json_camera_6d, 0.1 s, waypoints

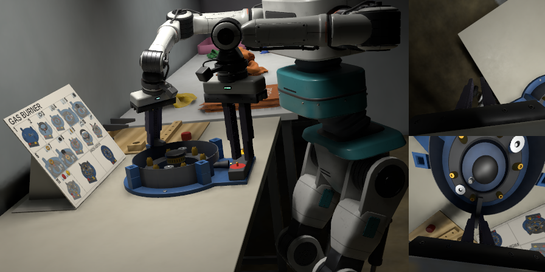R -154 11 1841, -4 86 51, -83 26 -50, 11. L 83 38 1311, 14 95 27, -82 -5 57, 21. Base. Camera 587, -14 -95 -28
{"right": {"position": [-0.154, 0.011, 1.841], "rotation": [0.560, 0.444, -0.699, -0.827, 0.262, -0.497], "gripper": 0.011}, "left": {"position": [0.083, 0.038, 1.311], "rotation": [-0.560, 0.302, -0.772, -0.817, -0.047, 0.574], "gripper": 0.021}, "base": [0.000, 0.000, 0.000]}

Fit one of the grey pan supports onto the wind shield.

{"right": {"position": [-0.154, 0.012, 1.842], "rotation": [0.565, 0.446, -0.694, -0.824, 0.263, -0.501], "gripper": 0.021}, "left": {"position": [0.082, 0.038, 1.312], "rotation": [-0.560, 0.298, -0.773, -0.818, -0.050, 0.573], "gripper": 0.021}, "base": [0.000, 0.000, 0.000]}
